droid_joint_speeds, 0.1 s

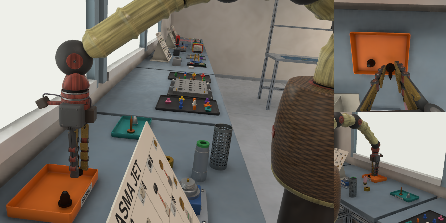R joints -31 66 17 42 0 55 -162, 716 417 69, 0 0 -100, 23 -97 0, 28. Torso joints 347. Camera 349 1022 460, 21 -92 -31, -97 -25 8

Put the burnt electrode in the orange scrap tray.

[0.00, 0.07, -0.01, -0.04, 0.00, -0.02, 0.00, 1.00, 0.000]
